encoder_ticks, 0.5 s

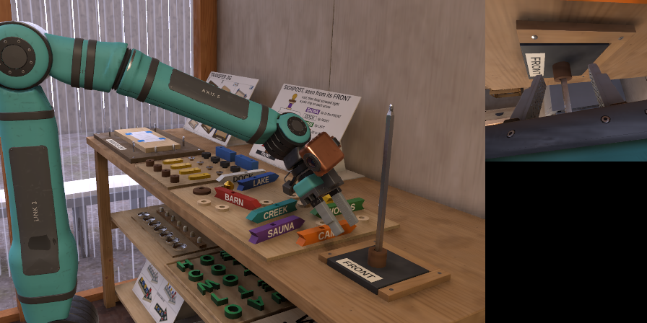R joints 25 -8 121 -45 47 77, 541 -351 895, 17 -65 -74, 97 25 0, 58. Camera -241 -982 1288, 61 75 -26, 78 -62 1
2331,1959,3423,1534,2584,2922,58

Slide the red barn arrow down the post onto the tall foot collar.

2122,1915,3422,1596,2784,3059,50
